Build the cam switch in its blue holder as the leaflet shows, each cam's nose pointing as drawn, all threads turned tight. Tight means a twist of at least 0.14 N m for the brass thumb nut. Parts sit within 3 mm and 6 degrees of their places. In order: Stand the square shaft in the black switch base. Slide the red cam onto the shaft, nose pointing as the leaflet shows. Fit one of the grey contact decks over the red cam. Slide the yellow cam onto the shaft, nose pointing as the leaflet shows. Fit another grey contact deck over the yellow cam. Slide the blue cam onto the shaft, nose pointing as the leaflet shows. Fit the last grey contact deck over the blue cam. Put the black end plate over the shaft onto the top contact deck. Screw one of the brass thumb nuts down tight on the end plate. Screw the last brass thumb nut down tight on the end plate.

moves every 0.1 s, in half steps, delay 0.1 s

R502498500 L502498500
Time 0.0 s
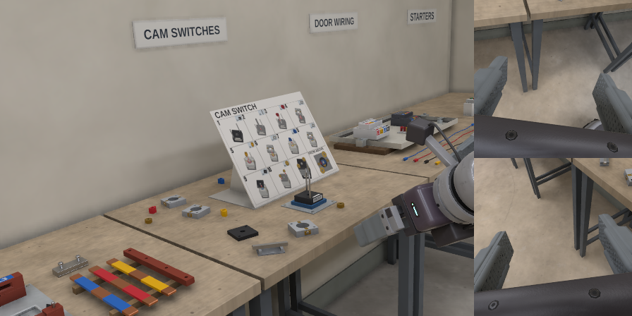C515 R613578480417545468463498593094e655488524 L548573403467559574592502540094e586473364

R502494500 L502494500
R502482500e500484500 L502482500e500484500
R502466498e500468500 L502466498e500468500
R502452498e500452498 L502450498e502454500
R502446498e502446496 L502446498e504450502
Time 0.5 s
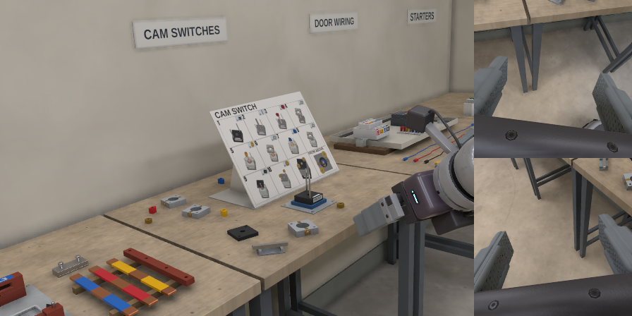C515 R613573480417545468463499593094e655484524 L548569403467559574592502540094e586469364

R502448500e500448498 L502448500e502450500
R502450500e500452500 L502450500e500452500
R502452500e500454500 L502452500e500454500
R500456500e500458502 L500456498e500456500
R502460500e498462502 L500458498e498460498
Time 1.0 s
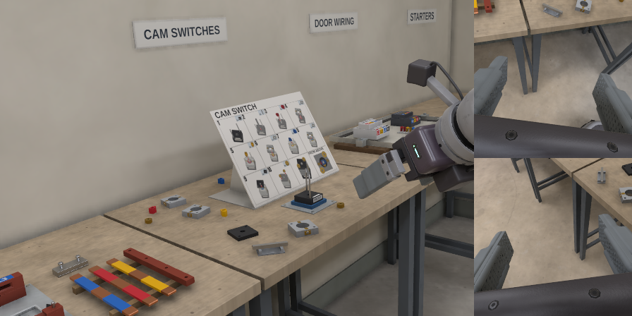C515 R613559480417545468463499593094e655470523 L548555403467559574592502540094e587456365

R502468498e498472506 L502468500e492466498
R502482498e498486506 L502482500e492482498
hold
hold
hold
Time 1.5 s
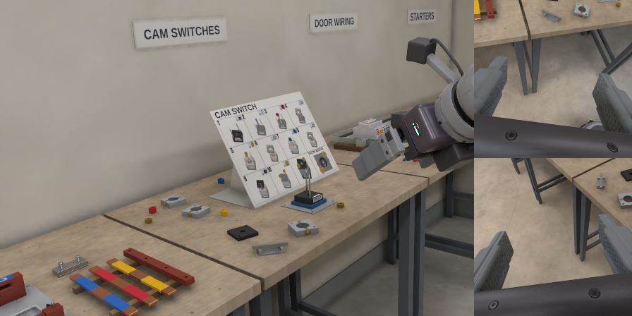C515 R613554480417545468463499593094e655465524 L548550403467559574592502540094e586449364

hold
R500500500508494500474
R496502500518484497500
R490506503532470494500
R486510503544460491500
R480516505555448489500
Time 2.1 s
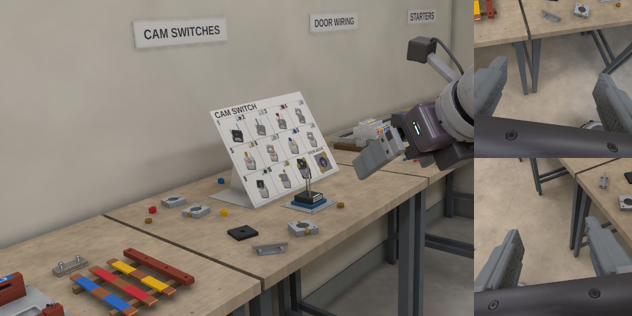C515 R612555480423553463449485585068e648457518 L548550403467559574592502540094e586449364

R476520509561440488500
R473526514563434488500
R469530518563432488500
R467534520562432490500
R465536522560430491500
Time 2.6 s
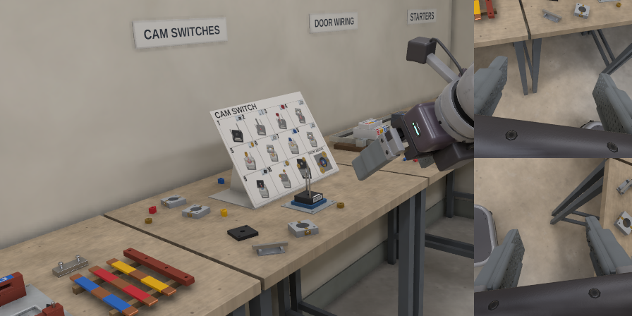C515 R605562483449578463415460534068e637447504 L548550403467559574592502540094e586449364

R461540524557430489500
R459544524557428487500
R457546526555426487500
R456546529555426485500
R456546529553428483500
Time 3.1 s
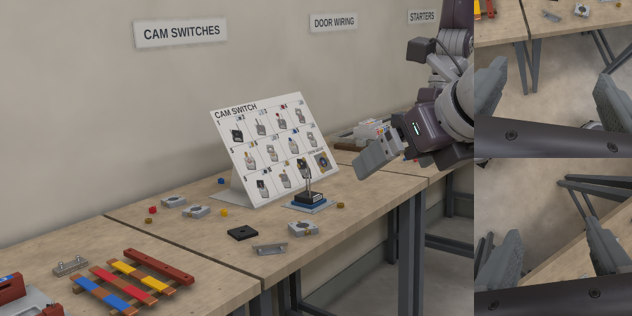C515 R595574489477596484416472454068e622450491 L548550403467559574592502540094e586449364

R457542526549430481500
R461536526543438481500
R469530522535448482500
R475526517531454482500
R473524518529458482500
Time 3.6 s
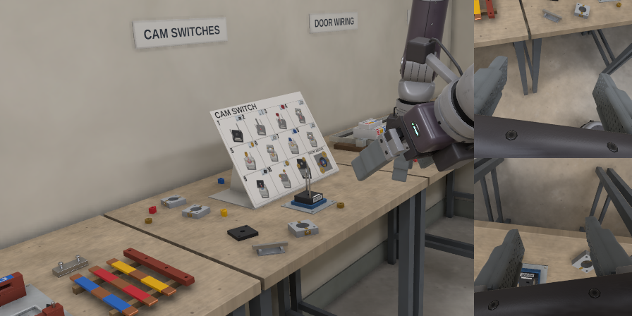C515 R584584496493599516457511410068e606460482 L548550403467559574592502540094e586449364

R467524518525464483500
R465522512513488487500
R464516504498518496500
R460510496482548507500
R453504491471570516500 L504498502
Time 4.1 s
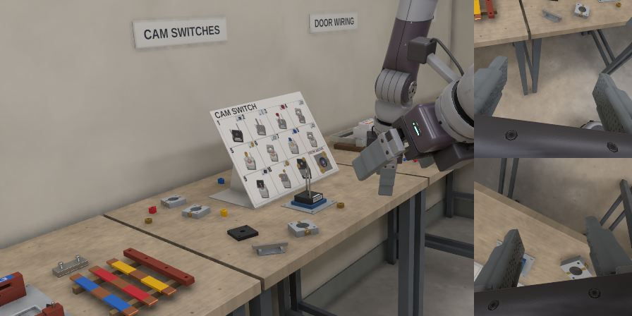C515 R575590499502596530477529407068e600470477 L548550402467559574592502540094e586449364

R449502487463580520500
R443500483461582520500
R437498484459584522500
R431496484457584522500
R429496486457582522500
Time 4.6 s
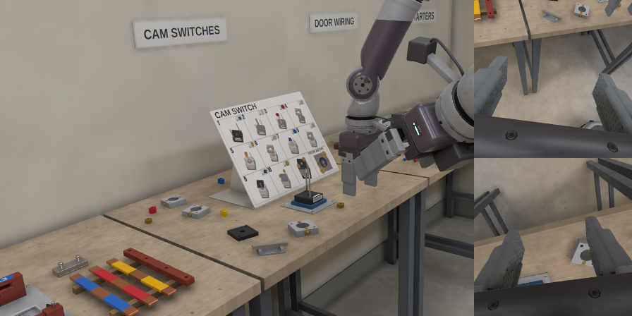C515 R560591494497600499419497441068e600475484 L548550403467559574592502540094e586449364

R427496488457582522500
R427496488457582524500
R427496490455582525500
R425496492453582523500
R428498494453580523500
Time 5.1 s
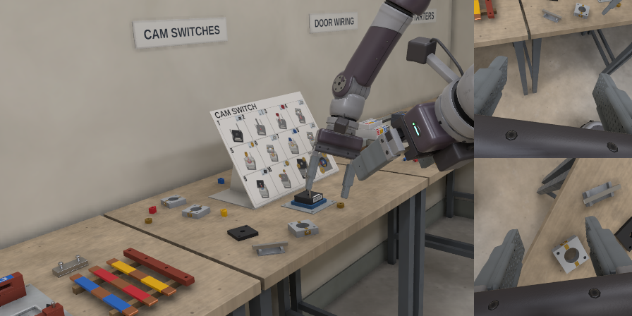C515 R540591490467591475406471517068e600483490 L548550403467559574592502540094e586449364

R430500496453580523500
R434502498453582523500
R440506499453580523500
R446508501453576521500
R460514502459566518500
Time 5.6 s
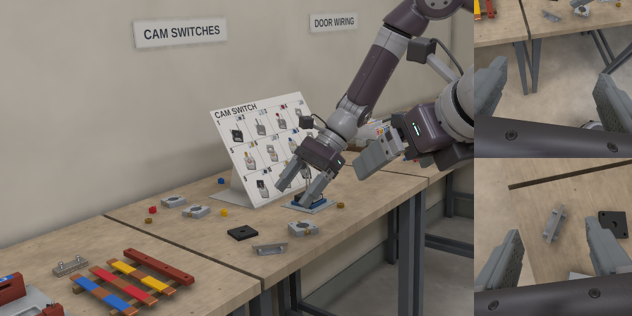C515 R520591488432570477449478583068e598493489 L548550403467559574592502540094e586449364

R470516504465556516500
R482514505476538509500
R494514502486522505500
R502510502494510502500
hold
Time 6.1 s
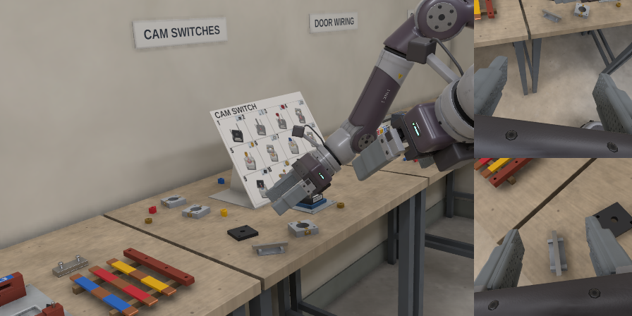C515 R512595489419558492490499599068e597502484 L548550403467559574592502540094e586449364

hold
hold
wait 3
R506496500
hold
hold
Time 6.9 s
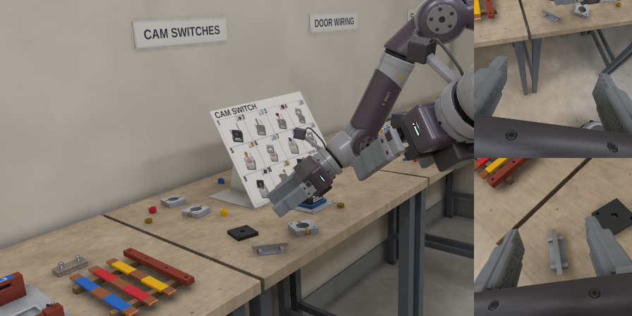C515 R513595489418557493491500600068e597503484 L548550403467559574592502540094e586449364

hold
R506508500500500500460
R510520499
R516538497500498500500
R518552497
R518558497500498500500
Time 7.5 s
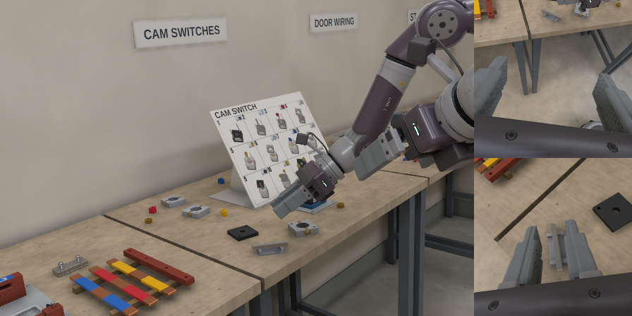C515 R515601488419558492490500600028e598510484 L548550403467559574592502540094e586449364

R516558497500498500500
R512552499
R508542500
R504528500
R502514500
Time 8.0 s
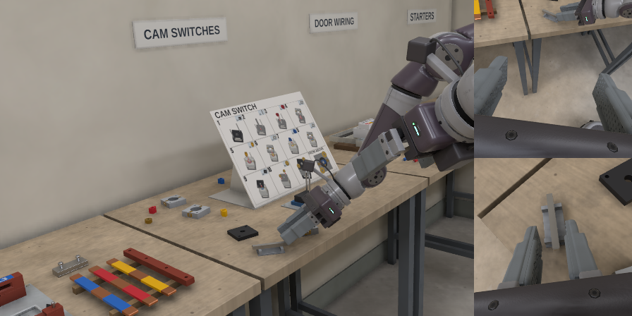C515 R517614488419558491489500599028e600521483 L548550403467559574592502540094e586449364

hold
hold
hold
R502498500500500500472
hold
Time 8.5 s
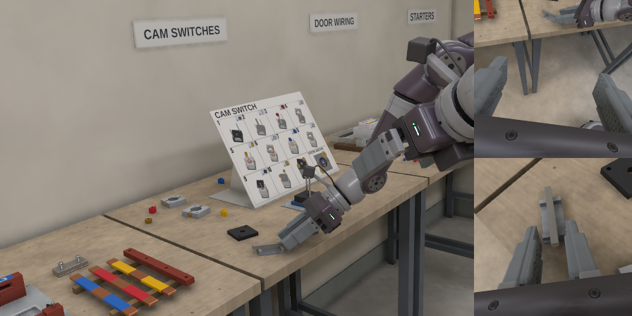C515 R517616488419558491489500599028e601524483 L548550403467559574592502540094e586449364

hold
hold
R504494502
R504486502
R504474504502494500500
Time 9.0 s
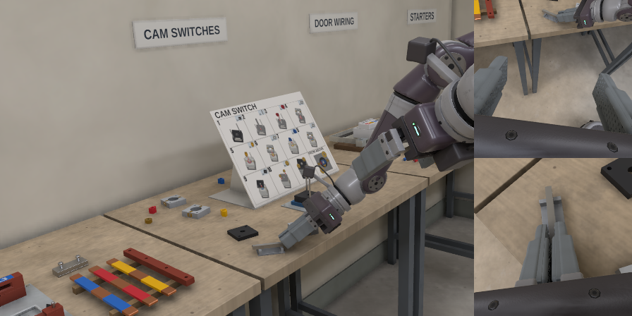C515 R517616488419558491489500599007e601524483 L548550403467559574592502540094e586449364

R508462508508486500500
R515452515516474497500
R522446527526460493500
R528446540535448488500
R535448552543442485500
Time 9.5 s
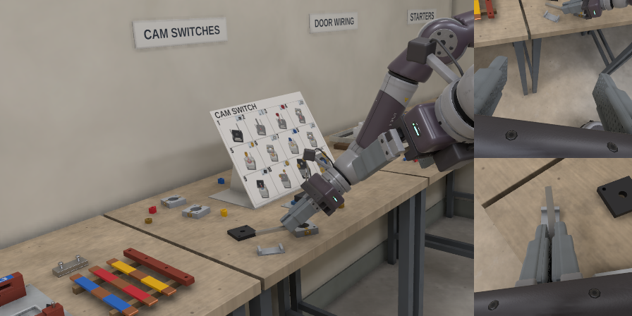C515 R519606491422561484472489595007e599512489 L548550403467559574592502540094e586449364

R542452560549438485500
R544452570553438485500
R546456575557440483500
R547458579561442482500
R547460583563442484500
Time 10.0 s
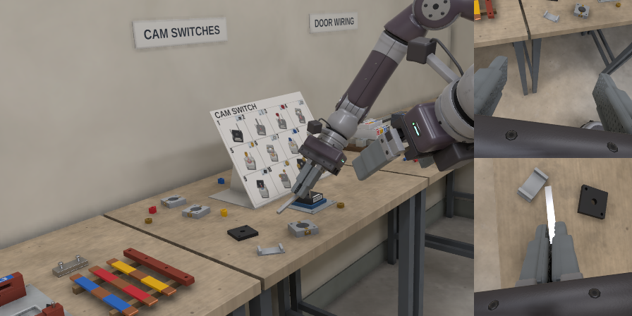C515 R529594506443579478426462556007e603495499 L548550403467559574592502540094e586449364

R547462585563444484500
R545464586565446486500
R543466584565448486500
R538470576563452486500
R532476566559456487500
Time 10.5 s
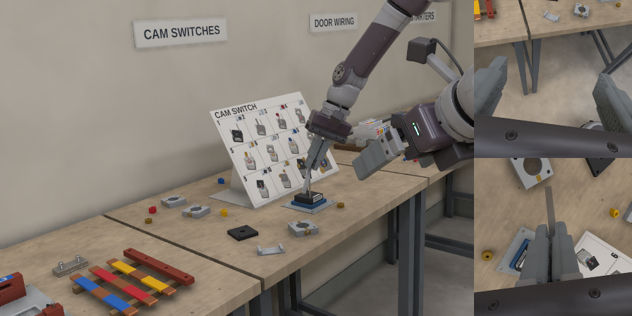C515 R540585530460591505409461482007e606480503 L548550403467559574592502540094e586449364

R527482559553460489500
R520488543542468492500
R514494527530478494500
R509498520522484497500
R507498518518486497500
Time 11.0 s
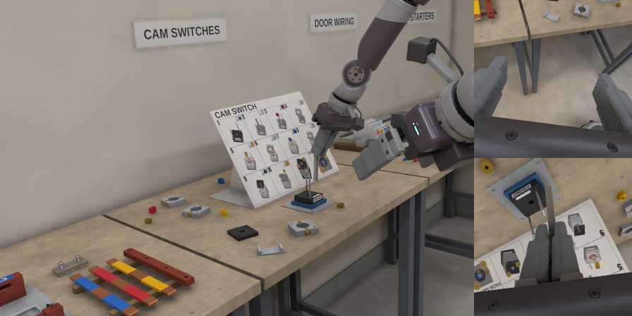C515 R546582541462589527417481447007e607477502 L548550403467559574592502540094e586449364

R509498518518486497500e500504500
R509502518520484497500
R509518518524482497500
R509534518524484497500
R509546512516490497500
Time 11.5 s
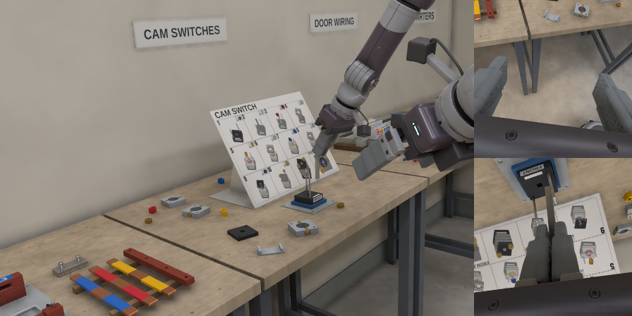C515 R547584546460584537426494434007e609481502 L548550403467559574592502540094e586449364

R504548506
R502540500502498500500
R502526500
hold
hold
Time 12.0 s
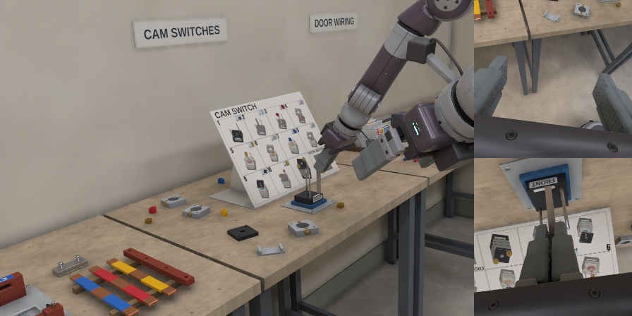C515 R548595548460582541429500430007e610494501 L548550403467559574592502540094e586449364

R504498498
hold
R500498500
R496498506
R491498515500498500500
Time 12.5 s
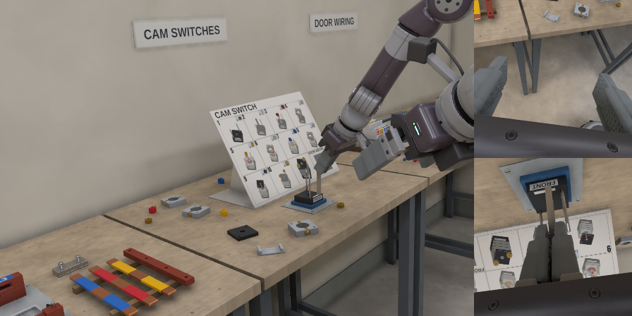C515 R548595548460582541429500430007e610494501 L548550403467559574592502540094e586449364

R483498525502498502500
R480500529502498502500
R481504525
R487506517
R494508508
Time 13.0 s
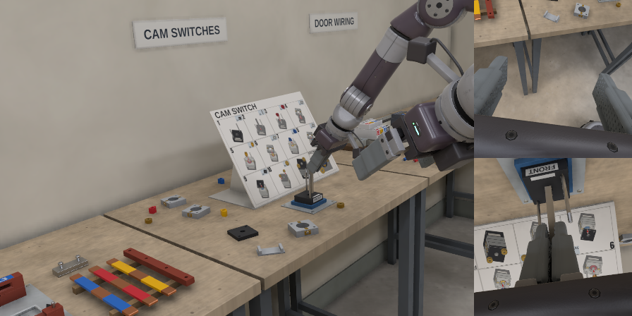C515 R543596554459582540430500429007e607496505 L548550403467559574592502540094e586449364

R500508502502500502500
R502508500
R504508498
R504506498
hold
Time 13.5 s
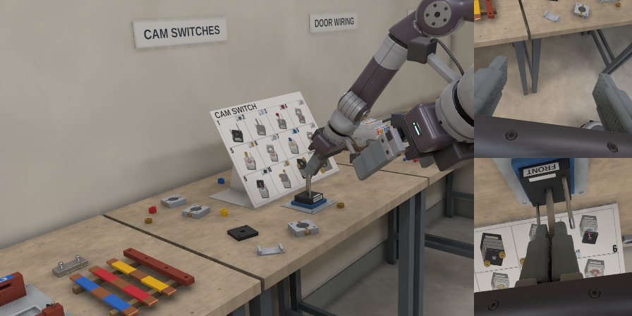C515 R542599555458581541430500429007e607501505 L548550403467559574592502540094e586449364

hold
hold
hold
R504498500
R504498498
hold
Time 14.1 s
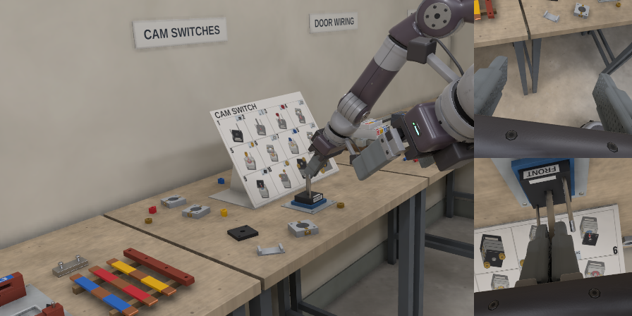C515 R542599555458581541430500429007e607501505 L548550403467559574592502540094e586449364

hold
hold
R504500498
R504504498
R504508498
R504510498
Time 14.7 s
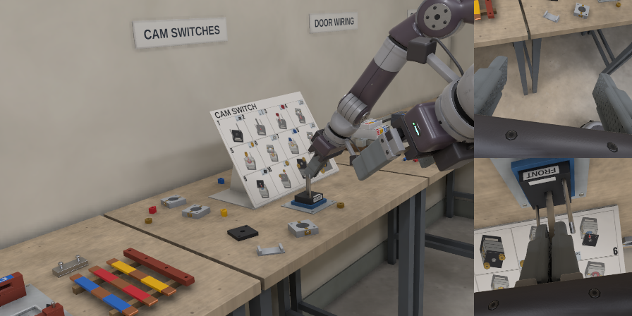C515 R542600555458581541430500429007e607502505 L548550403467559574592502540094e586449364

R504510498
R506510498
hold
hold
R506508498498500498510
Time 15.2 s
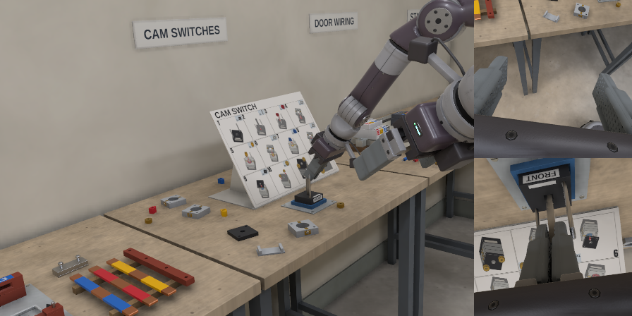C515 R542601555458581542430500429007e607504505 L548550402467559574592502540094e586449364

R506508498498500498506
hold
hold
hold
R504490498
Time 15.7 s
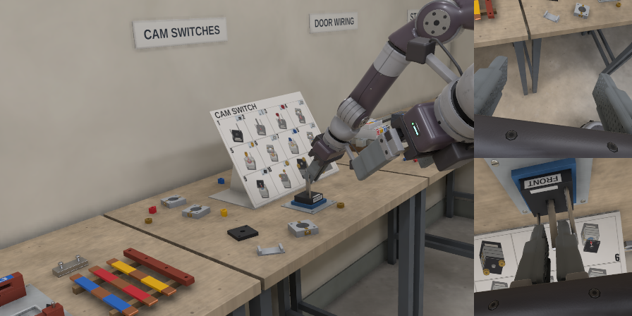C515 R542603555459581541430500429013e607504505 L548550403467559574592502540094e586449364

R504482498
R508466498498504500500
R514456499494510500500
R524450503486522501500
R536452502478530499500
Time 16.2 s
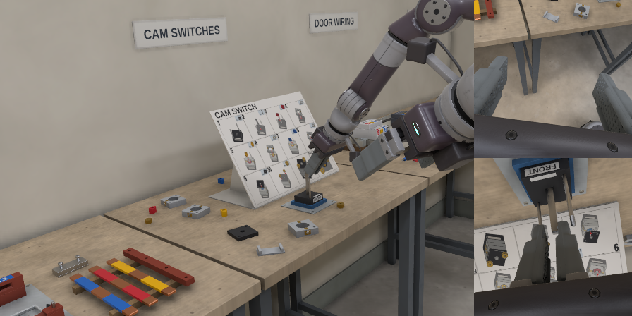C515 R543597555460582541428499431013e607497506 L548550403467559574592502540094e586449364

R548456501468542500500
R562464502458554500500
R574470502450562503500
R582472503448568507500
R586474503446570509500
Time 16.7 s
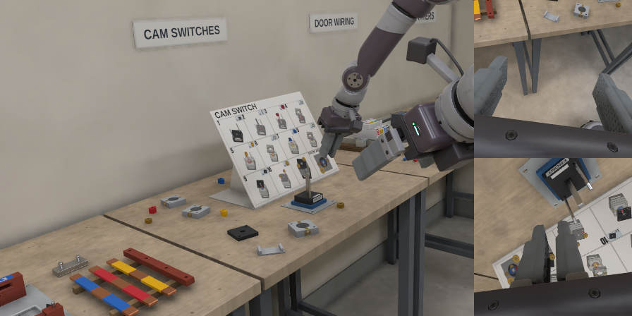C515 R556586556474592528407483469013e611483510 L548550403467559574592502540094e586449364

R590478505445570511500
R591480507447570515500
R593480509449570517500
R591482509451570521500
R589482509453572525500
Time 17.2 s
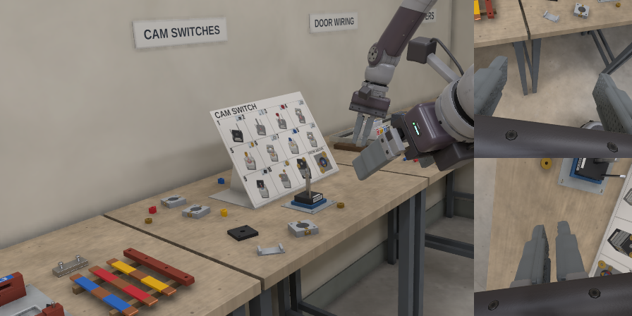C515 R578580557471596500412474539013e625473522 L548550403467559574592502540094e586449364

R587482511457572526500
R583482513462572528500
R577484514464574530500
R571484514468574532500
R561484517474570532500
